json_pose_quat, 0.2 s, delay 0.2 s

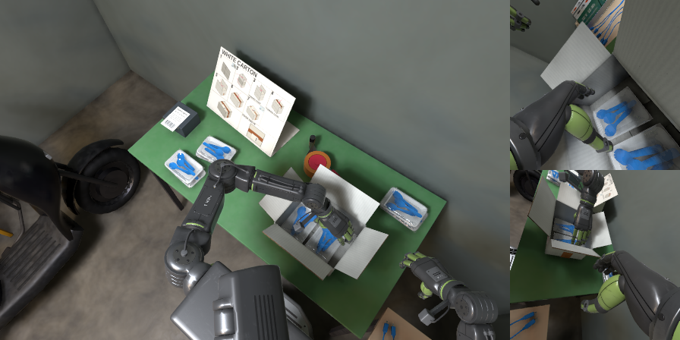R 421 -275 268, 0 1 -100, 50 87 1, 71, tips 15 4 124, 21 89 126, 4 90 125, -13 91 122, -28 92 108. L 447 -5 114, 11 9 -99, 2 100 9, 96, tips 16 15 121, 21 -104 125, 4 -109 124, -13 -109 120, -28 -106 101. Base. Camera 47 -91 1311, 32 34 -89, 63 -77 -7
{"right": {"position": [0.421, -0.275, 0.268], "rotation": [0.000, -0.258, -0.966, -0.005], "gripper": 0.071, "thumb": [0.015, 0.004, 0.124], "index": [0.021, 0.089, 0.126], "middle": [0.004, 0.090, 0.125], "ring": [-0.013, 0.091, 0.122], "little": [-0.028, 0.092, 0.108]}, "left": {"position": [0.447, -0.005, 0.114], "rotation": [0.055, 0.010, 0.997, 0.046], "gripper": 0.096, "thumb": [0.016, 0.015, 0.121], "index": [0.021, -0.104, 0.125], "middle": [0.004, -0.109, 0.124], "ring": [-0.013, -0.109, 0.120], "little": [-0.028, -0.106, 0.101]}, "base": [0.000, 0.000, 0.000]}

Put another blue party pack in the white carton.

{"right": {"gripper": 0.072, "index": [0.021, 0.090, 0.126], "little": [-0.028, 0.093, 0.108]}, "left": {"position": [0.447, -0.004, 0.196], "rotation": [0.054, 0.011, 0.997, 0.047], "thumb": [0.016, 0.017, 0.120], "index": [0.021, -0.112, 0.121], "middle": [0.004, -0.112, 0.122], "ring": [-0.013, -0.112, 0.119], "little": [-0.028, -0.110, 0.099]}}
